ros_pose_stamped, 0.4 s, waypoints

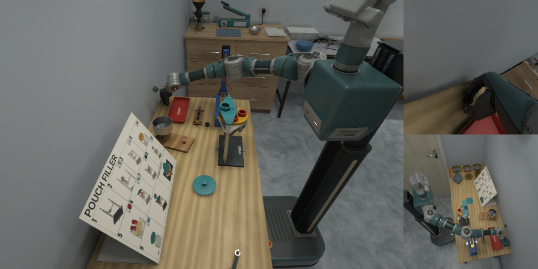R 691 -524 17, 3 -7 -100, 50 -86 8, 21, tips 15 27 124, 24 63 125, 6 63 125, -10 40 65, -21 39 59. Base. Camera 513 618 734, -3 -76 -65, -100 3 0
pose: {position: {x: 0.6909, y: -0.5238, z: 0.0166}, orientation: {x: 0.965, y: 0.261, z: 0.004, w: 0.039}}
gripper: {position: 0.0209}
thumb: {thumb_x: 0.0153, thumb_y: 0.0271, thumb_z: 0.1243}
index: {index_x: 0.0239, index_y: 0.0631, index_z: 0.1252}
middle: {middle_x: 0.0061, middle_y: 0.0629, middle_z: 0.1251}
ring: {ring_x: -0.0100, ring_y: 0.0405, ring_z: 0.0653}
little: {little_x: -0.0213, little_y: 0.0394, little_z: 0.0586}
base: {forward: 0.0000, left: 0.0000, turn_left: 0.000}

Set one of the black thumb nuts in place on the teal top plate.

pose: {position: {x: 0.6896, y: -0.5173, z: 0.0420}, orientation: {x: 0.965, y: 0.261, z: 0.004, w: 0.039}}
gripper: {position: 0.0051}
thumb: {thumb_x: 0.0161, thumb_y: 0.0419, thumb_z: 0.1207}
index: {index_x: 0.0229, index_y: 0.0561, index_z: 0.1232}
middle: {middle_x: 0.0059, middle_y: 0.0560, middle_z: 0.1230}
ring: {ring_x: -0.0099, ring_y: 0.0404, ring_z: 0.0612}
little: {little_x: -0.0204, little_y: 0.0395, little_z: 0.0551}
